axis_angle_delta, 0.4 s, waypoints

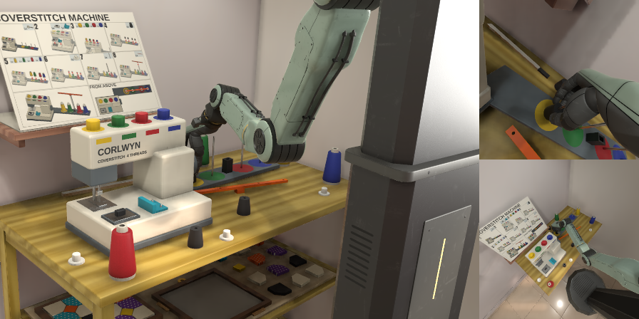R 723 -114 66, -1 -2 -100, 99 13 -1, 21, tips 20 33 149, 31 74 150, 7 74 150, -13 51 67. Base. Camera -598 759 615, 74 -60 -31, -61 -79 6

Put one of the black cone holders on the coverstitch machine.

position: 0.0 0.0 -0.3; rotation: -0.34 -0.94 0.00 0.2; gripper: 2.0; thumb: 0.0 -0.1 0.0; index: 0.0 0.1 0.0; middle: 0.0 0.1 0.0; ring: 0.0 0.0 0.0
base: 0.0 0.0 0.0
